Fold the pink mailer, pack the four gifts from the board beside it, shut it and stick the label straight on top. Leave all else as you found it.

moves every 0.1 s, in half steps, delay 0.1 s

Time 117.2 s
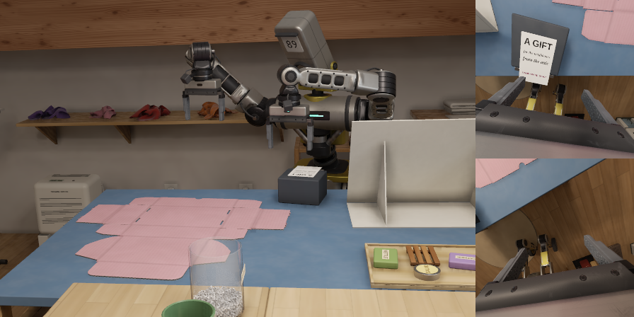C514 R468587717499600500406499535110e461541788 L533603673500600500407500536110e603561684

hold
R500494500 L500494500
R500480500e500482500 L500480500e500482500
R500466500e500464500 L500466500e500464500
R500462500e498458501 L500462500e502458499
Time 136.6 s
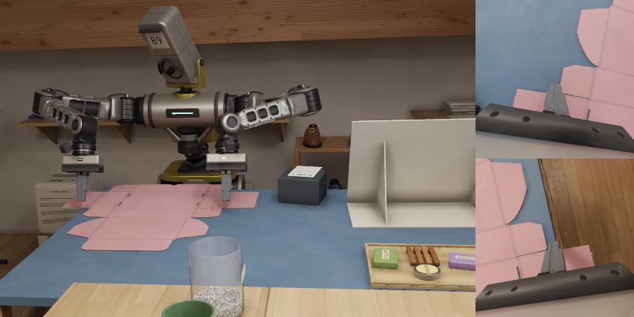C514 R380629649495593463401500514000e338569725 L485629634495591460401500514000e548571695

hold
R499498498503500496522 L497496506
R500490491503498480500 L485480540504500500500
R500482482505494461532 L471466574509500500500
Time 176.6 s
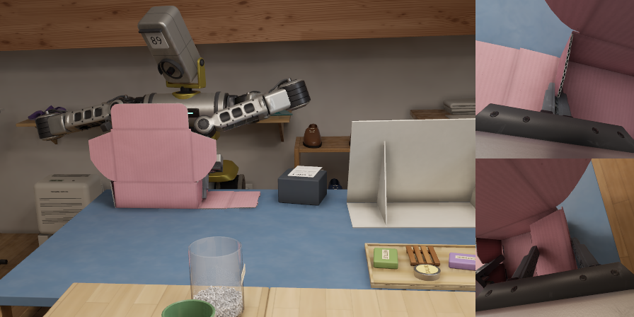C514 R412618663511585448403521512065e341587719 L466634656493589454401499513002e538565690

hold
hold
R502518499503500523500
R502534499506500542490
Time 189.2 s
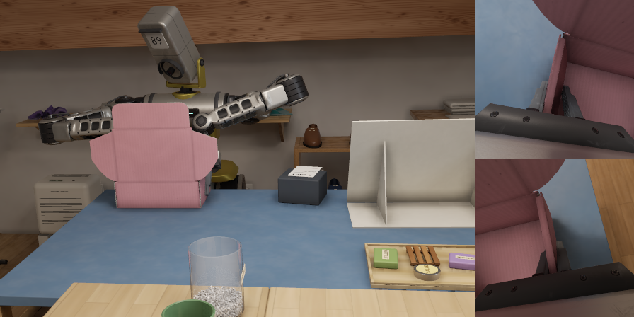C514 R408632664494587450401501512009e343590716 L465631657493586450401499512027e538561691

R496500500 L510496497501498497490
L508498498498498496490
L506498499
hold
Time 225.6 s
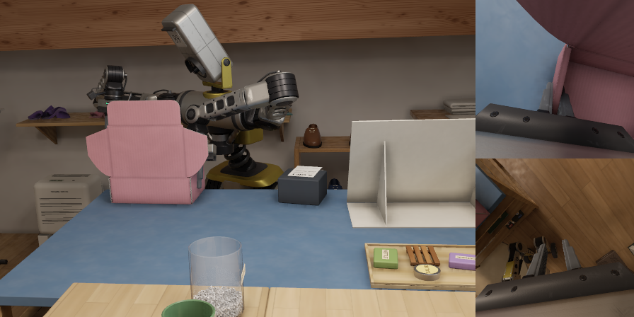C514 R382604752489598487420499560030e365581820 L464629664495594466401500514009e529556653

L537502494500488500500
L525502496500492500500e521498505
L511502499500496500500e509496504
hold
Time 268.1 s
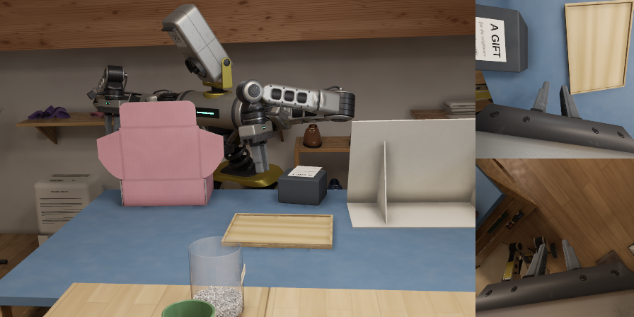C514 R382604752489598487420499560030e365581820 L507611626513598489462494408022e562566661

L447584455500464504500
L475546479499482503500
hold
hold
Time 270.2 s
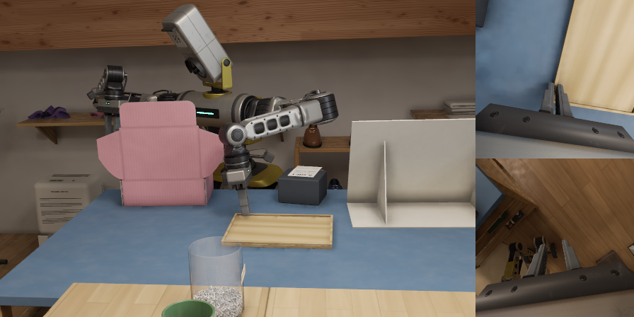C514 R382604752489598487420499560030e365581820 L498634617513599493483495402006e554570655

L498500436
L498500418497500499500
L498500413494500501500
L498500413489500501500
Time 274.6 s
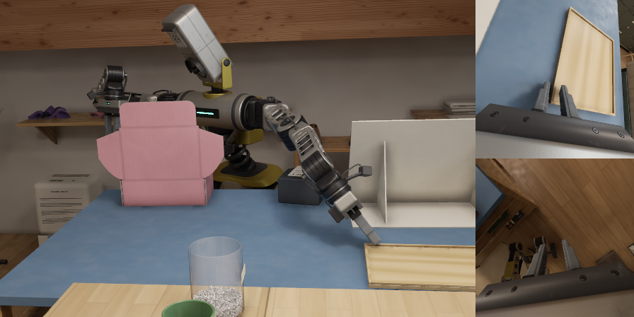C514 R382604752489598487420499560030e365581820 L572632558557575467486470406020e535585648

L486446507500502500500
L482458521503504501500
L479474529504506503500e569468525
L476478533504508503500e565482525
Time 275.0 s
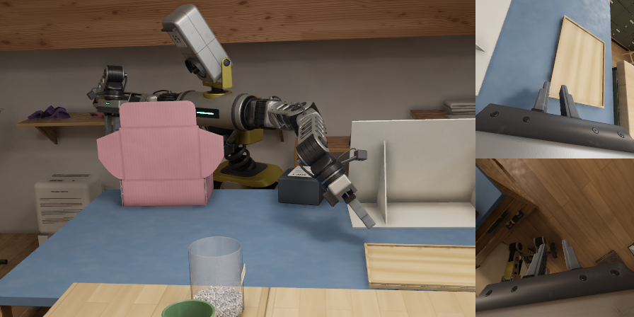C514 R382604752489598487420499560030e365581820 L568623562556576467483471406020e546576651

L476476533503508501500e553486524
L475476531504508500500e538488521
L470478538508510503503e539494523
L458480562512520505500
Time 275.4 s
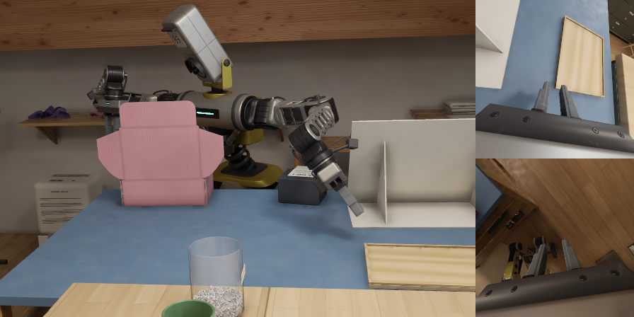C514 R382604752489599487420499560030e365581820 L562617569553578465477474406023e556573656

L450480585514528506500
L438480602520532508500
L430480616523536509500
L424482623523538509500
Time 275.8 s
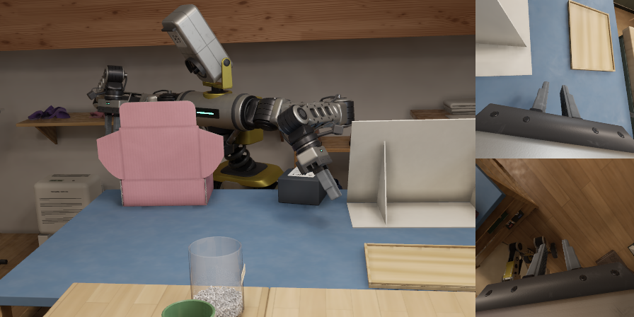C514 R382605752489599487420499560030e365581820 L549613590540584464456483412023e571577666

L423482626524538508503
L423484626525540509500
L423486626525540509500
L421488625525540509500
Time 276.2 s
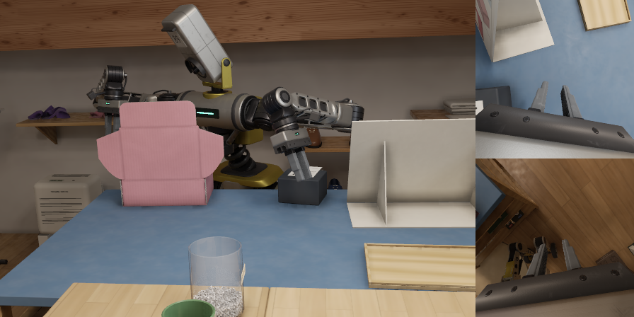C514 R382604752489599487420499560030e365581820 L533609617525592468433493426026e577582672

L419490626525540509500
L419490626525540509500
L419490626526540507504
L418490624522532507500e475460479
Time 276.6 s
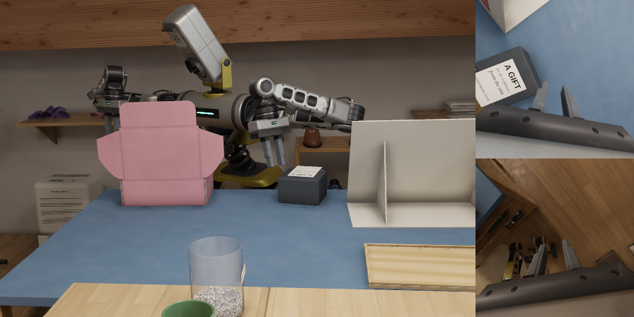C514 R382604752489598487420499560030e365581820 L516606644512597479414499449030e575579670

L418490624514520506500e464442474
L441492594508508503500e466446477
L474498545
hold
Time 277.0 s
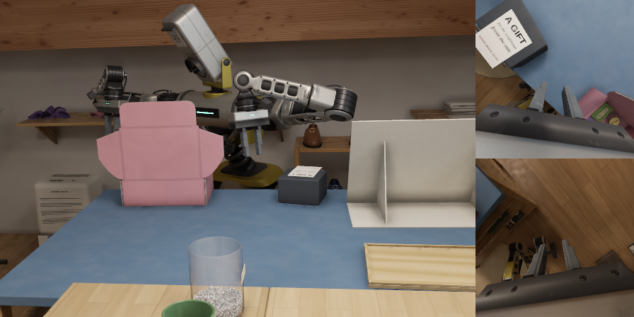C514 R382605752489598487420499560030e365581820 L504605663508598483410500457030e569570666

hold
hold
L498500501
L498500501
L496500502
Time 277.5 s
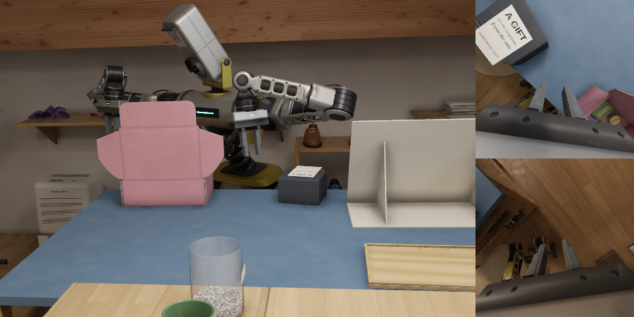C514 R382604752489598487420499560030e365581820 L504605663508598484410500457030e569570666

hold
L498500501
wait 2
R500498500 L500498500
R500490500e500492500 L500490500e501490502
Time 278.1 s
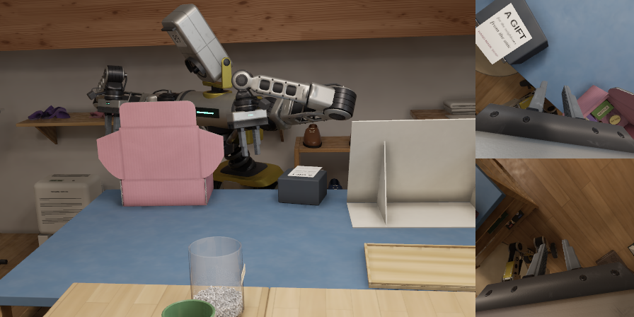C514 R382604752489598487420499560030e365581820 L504605664508598484410500457030e569569666

R500476500e500476500 L500476500e501476502
R500462500e498466496 L500460500e500464500
R500450500e496460493 L500450500e497458499
R500458500e498462496 L500458500e499462498
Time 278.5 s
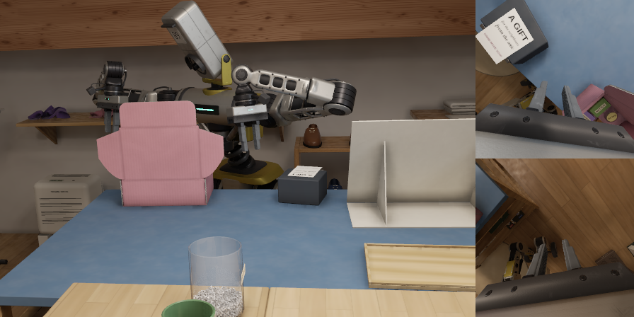C514 R382598752489598487420499560030e364574819 L504598664508598484410500457030e569562666

R500460500e499462498 L500462500e500460500
R500462500e501460502 L500462500e500460500
R500464500e501460502 L500462500e500462500
R500464500e500462500 L500464500e500462500
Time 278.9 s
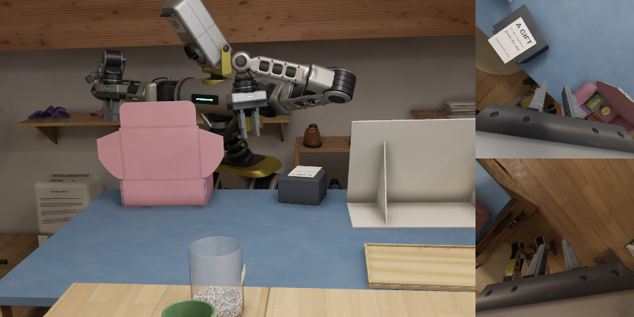C514 R382589752489598487420499560030e364566819 L504589664508598484410500457030e569554666

R500460500e499460498 L500460500e500460500
R500460500e500460500 L500460500e500460500
R500470500e503462505 L500470500e503464501
R500486500e504474507 L500486500e503478501
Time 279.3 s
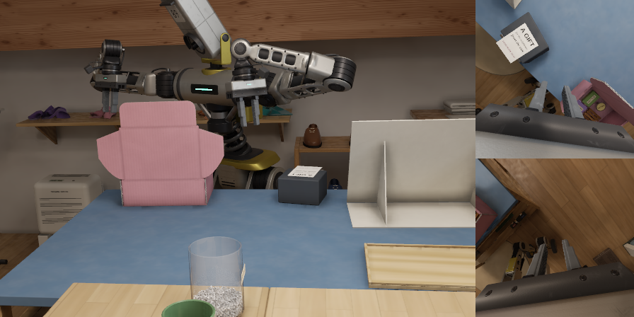C514 R382581752489598487420499560030e365558820 L504581664508598484410500457030e569545666

hold
R500500500
hold
hold
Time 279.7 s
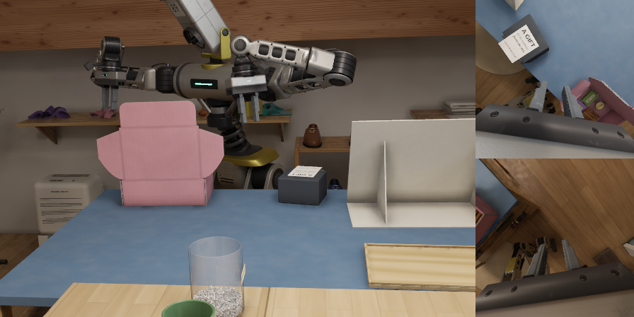C514 R382580752489598487420499560030e365556820 L504580664508598484410500457030e569544666

hold
B499500506
B499500518
B500500532
R501500497 L502500499 B500500546
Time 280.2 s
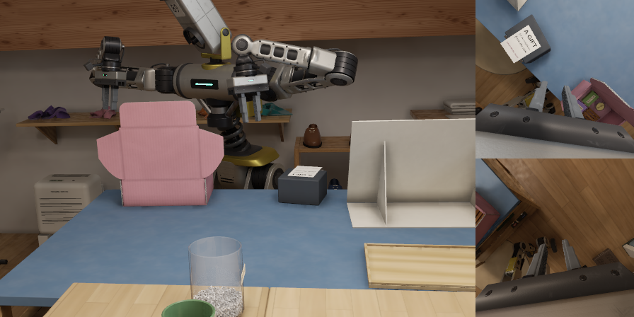C514 R383580749489598486418499557030e362556814 L507580665508598484411500453030e574544671

B500500557
L503500501 B500500566
B500500571
B500500573
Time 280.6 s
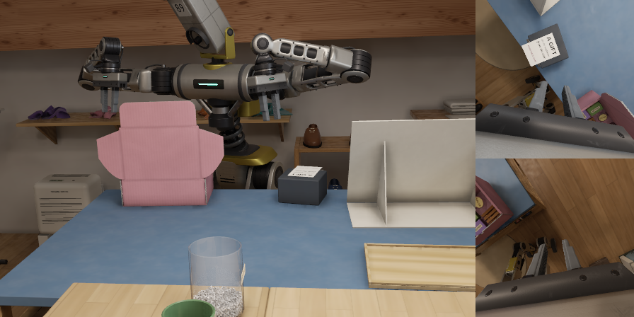C514 R387580731492599485409499541030e355556790 L525580670511598486421500438030e590545690

B500500572
B500500567
B500500560
B500500549
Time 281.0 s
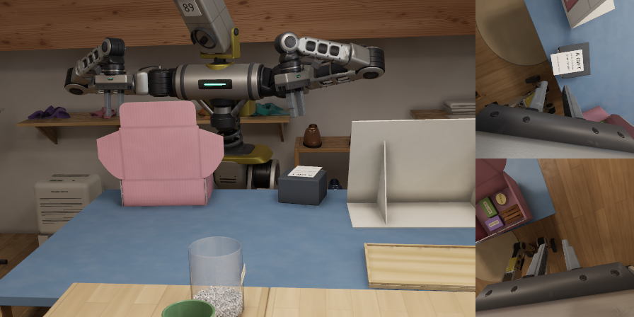C514 R397580711495599484402499521030e352556763 L544580681513598489436500423030e603545713

B500500537
B500500523
L499500498
R498500501
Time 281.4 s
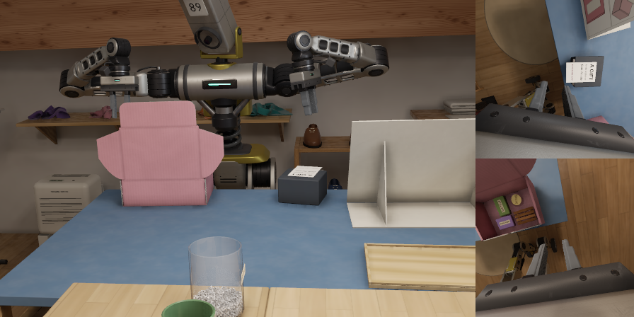C514 R402580703497599483401499512030e353556753 L552580688514598490444500417030e607545723

L497500499
hold
hold
R501498497501502497500 L495502496502498504500
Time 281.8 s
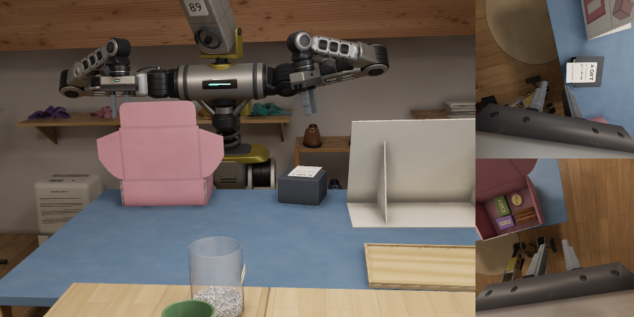C514 R402580703497598483401499512030e353556754 L551580687515598490444500417030e606544722

R501494484512514485500 L469506471508494523500
R503488467524528472500 L439512444516488544500
R503486458530536466500 L425514429519486553500
R503486458531536464500 L422514428517484554500
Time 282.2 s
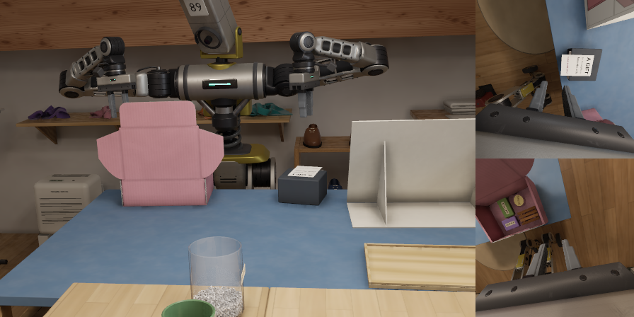C514 R402578699510599494404511526030e353557748 L542582679494600499449496414030e604544717

R502484461531536464500 L424514432517484554500
R502484461529536465500 L423514430518484556500
R503486458529536465500 L422514428518484556500e482510462
R504486460529536465500 L423514430518484556500e479512459
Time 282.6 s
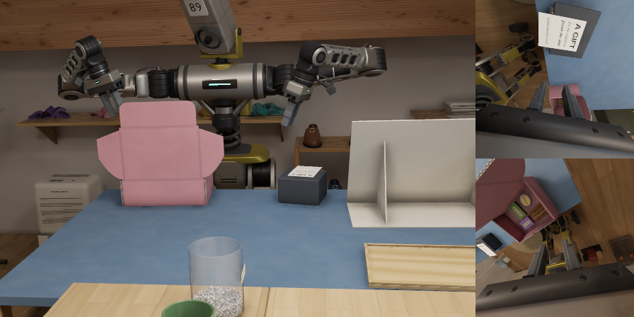C514 R403575690537592510420526555030e354558741 L526585664454588509463491408030e601545709

R504484460529536465500 L423514430518484556500
R503484458527536466500 L423514430518484556500
R503484458527534466500 L422512428518484556500
R502486461529534465500 L423512430518482556500
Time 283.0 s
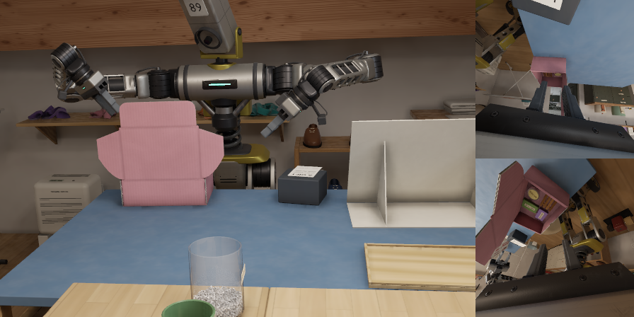C514 R403571681563576515446529579030e356560737 L509588649422561513478493403030e594552698

R502486461529536465500 L422514432518482556500
R504484460529536465500 L418514439517484554500
R504484460529536465500 L407512456510490537500e444550453
R503488458528536463500 L404510476505494518500
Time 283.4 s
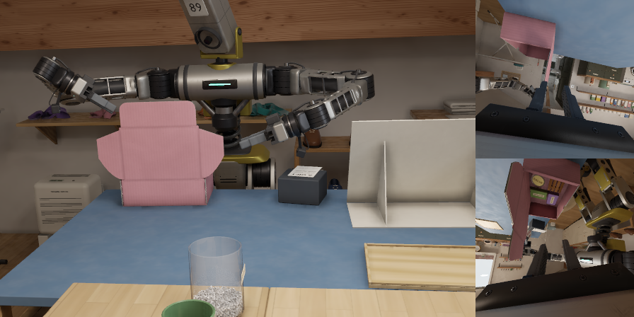C514 R404568672584553510477520595030e356562736 L492591635404526509491500400030e584565687

R501490459528536463500 L435504491
R505490454528534467500 L477502499499498503500
R513488430520524478500
R519490411510512488500
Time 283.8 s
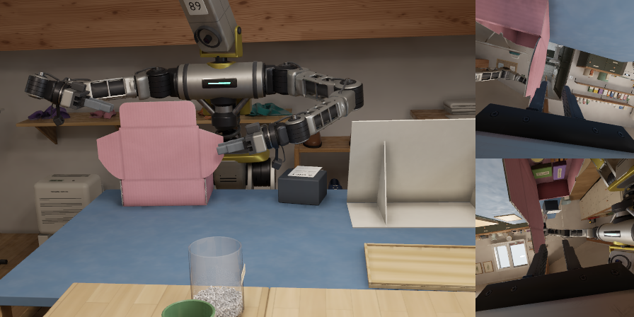C514 R405565662596529495505502600030e357564733 L481592634403521508492500400030e579567684

R514496436
R506498477
hold
hold
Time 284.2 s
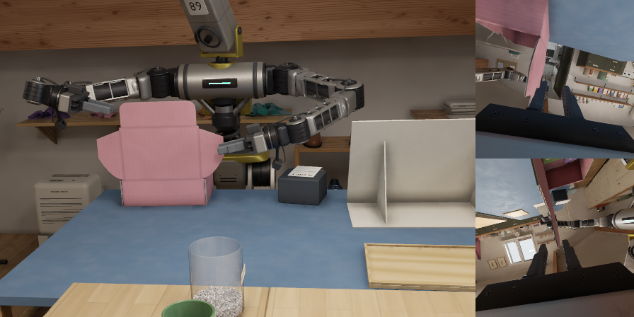C514 R407564651596526493508499600030e360565726 L481592634402521507492500400030e579567684

hold
hold
R499500503 L502500499
hold
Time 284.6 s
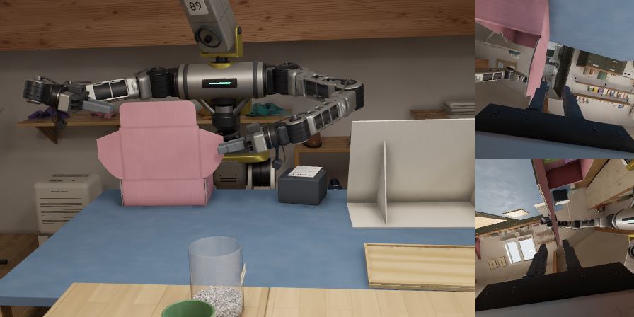C514 R407564651596526493508499600030e360565726 L481592634402521508492500400030e579567684

R498500501
hold
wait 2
R533510499
R566518497e499506503
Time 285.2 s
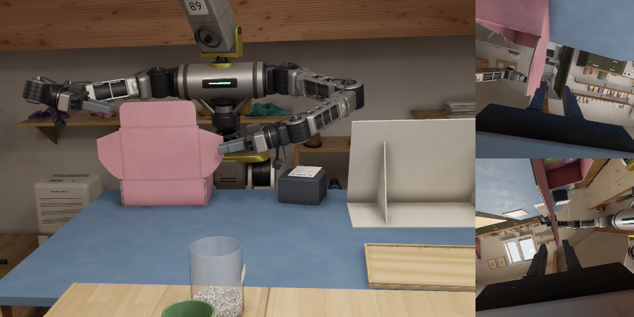C514 R408564652596526492508500600030e360565726 L481592633402521507492500400030e579567684

R580522497e501504497
R572518496
R546512498
R516506501500500500470 L502500504500500500510
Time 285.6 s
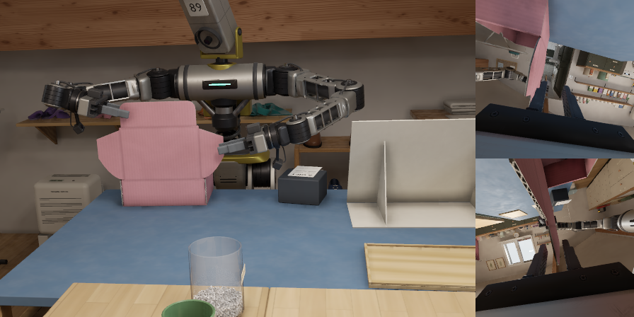C514 R424569651596526493507500600030e360566725 L481592633402521508492500400030e580567684

R500502500 L505500518
R500504500 L507500535500500500513
R500504500 L503500541e525490518
L496500540500500500510
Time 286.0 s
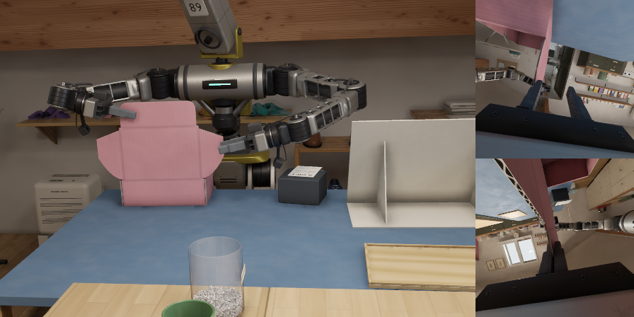C514 R424569651596526493508500600002e360567725 L482592638402521507493500400048e584566687

L487500540
L478500541
L467500540
L459500537500500500504
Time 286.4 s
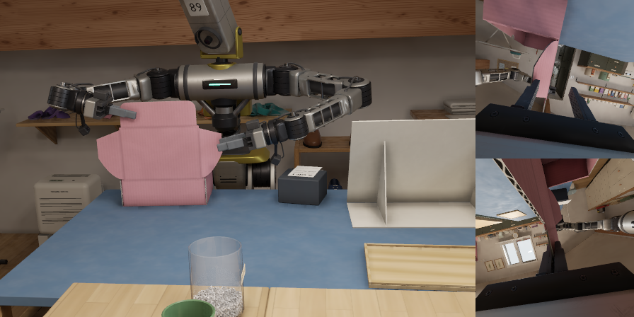C514 R424569651596526494507500600002e360567725 L479592647402521507493500400058e586566689

L452500529
L449500522500500500505
L445500515
L442500510500502500486
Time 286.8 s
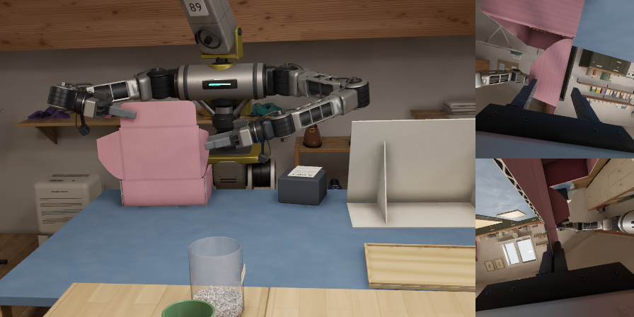C514 R424569651596526494507500600002e360567725 L469592653402521507493500400067e582566686

L445500502
L450500495500500500470
L459500490
L463500490500500500487
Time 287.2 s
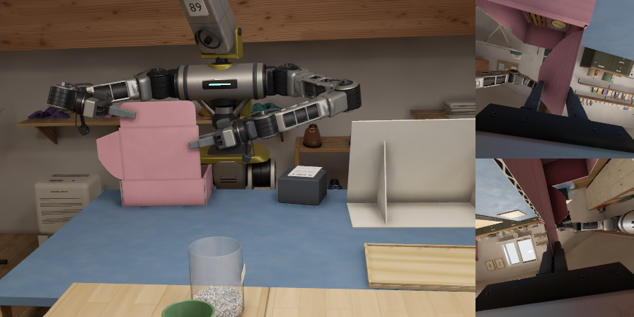C514 R424569651596526494507500600002e360567725 L458592653403521508492500400037e574567681

L475500486
L480500488500500500475
L490502485
R504504498496502500500 L494502492e494496497
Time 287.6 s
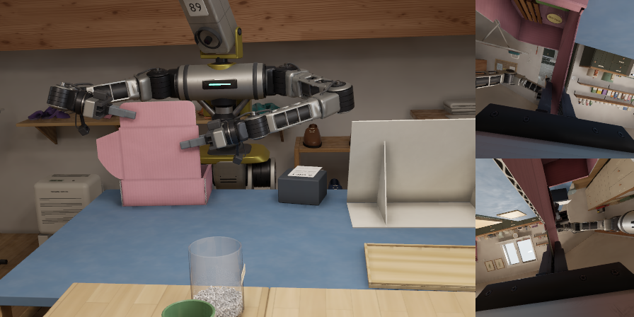C514 R424569651596526494507500600002e360567725 L454592650403521508492501400009e570567679

R505504504476502501500 L496502493e494496497
R505504513454502503500 L497502495500498500500e500498500
R507506517445502504500 Le500500500
R507506517441500504500
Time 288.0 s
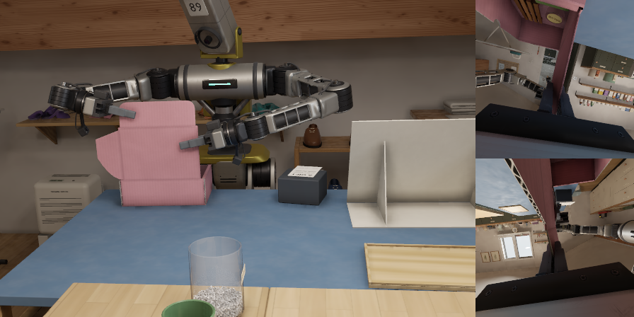C514 R424569653596525487507522597002e358568731 L453592650403521509491500400009e569567678

R506508515441500504500
R505510513441500504500
R505512513439500505500
R505514513439502505500
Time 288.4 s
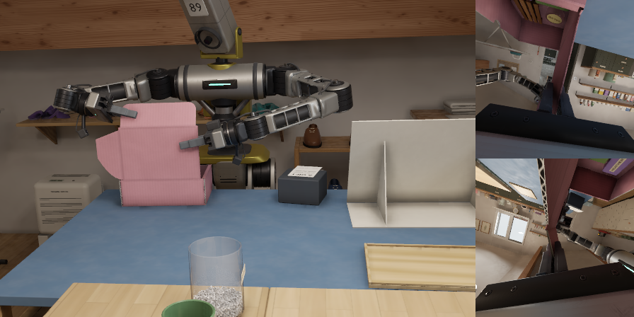C514 R424571656595521477506561579002e355570739 L453592650403521509491500400009e569566678

R506516511441502504500 L496502497
R505518509441500504500
R504518507441500504500
R504518507444502505500e498506522
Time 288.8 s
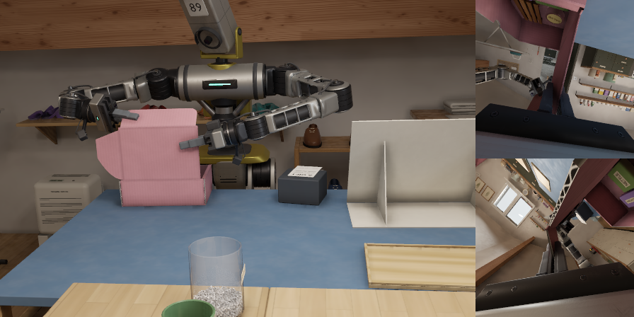C514 R424574659595512470503589546002e354572746 L453592649403521509491500400009e569566678

R505516504454502503500e499504512
R504514500465500502500
R506512499470500502500e504524503
R506510499471500501500e511554503
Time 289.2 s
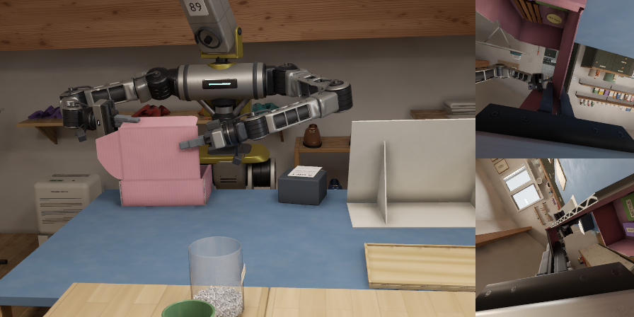C514 R424576660595504468501599516002e355574747 L453592649403521509491500400009e569566678

R509512500470500502500e523588501
R509512500465500502500e538610500
R507514501462500502538e552616496
R507512501473500500500e545586495
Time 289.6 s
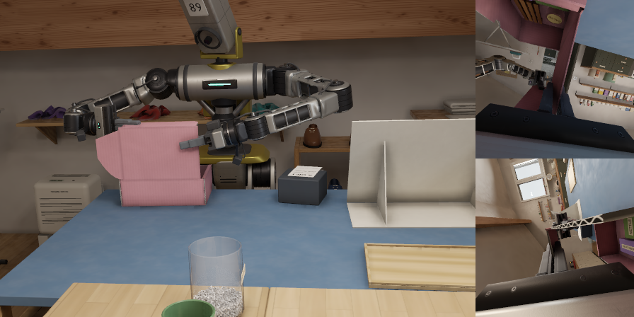C514 R424578660594499467498600492005e362594748 L454592649403521509491500400009e569566678

R504506500488500499500e523542497
hold
R498502501
R462498513509500500500e499502516
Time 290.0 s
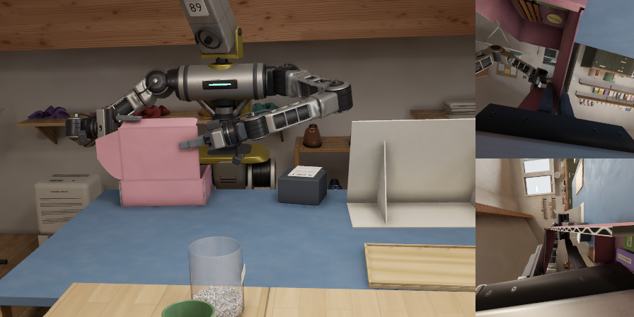C514 R425579660594496467498599483041e364599747 L453592650403521509491500400009e569566678

R411494528523500497500e498502530
R394494522538500496500e496496518
R408498501549500495500e486476494
R432498477556498495500
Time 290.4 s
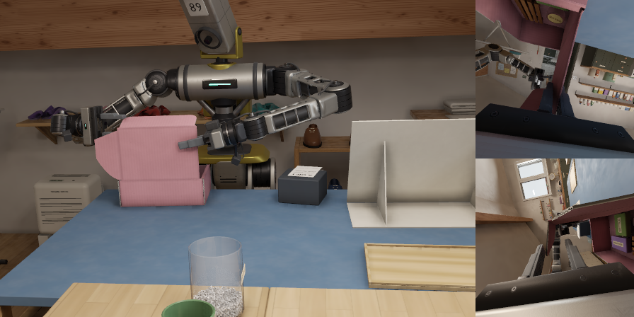C514 R408578664594501467500600504040e363597750 L453592649402520508492501400009e569567678

R448498462560498494500
R458500454563498494500
R460504453563498494497
R459502452561500495500
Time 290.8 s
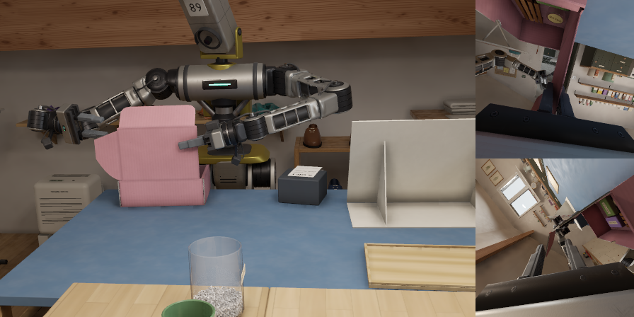C514 R397578656595511472504588548039e361589737 L453592649402520508492501400009e569567678

R461504451561500495500
R469508458561500495500
R481516463563500494495
R498526470562500493500
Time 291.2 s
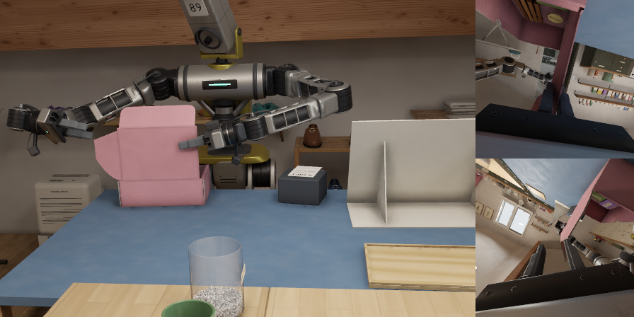C514 R389580646596518479507557582032e366582721 L453592649402520508492501400009e569567678

R515538476560498494500
R526546484561498495500
R530548489561500495508
R520536503543500496500
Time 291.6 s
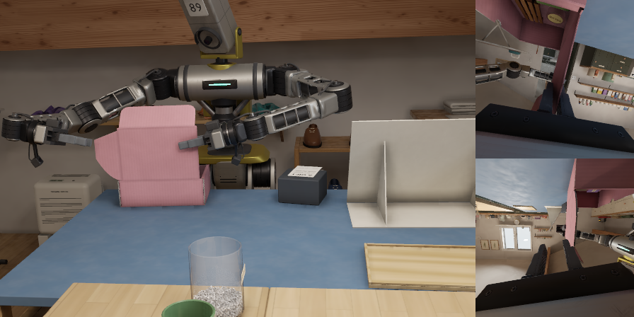C514 R393588642597521490508513599032e373580711 L453592649402520508492501400009e569567678

R503516523517500498517
R499504537503500501500
R505500540500500500509
R515500537
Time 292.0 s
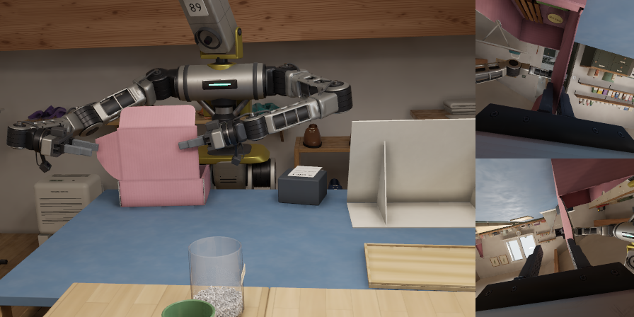C514 R395592647597521492508499600058e368585719 L453592650403521509491500400009e569567678

R524500537
R534500534
R542500532500498500505
R548500527
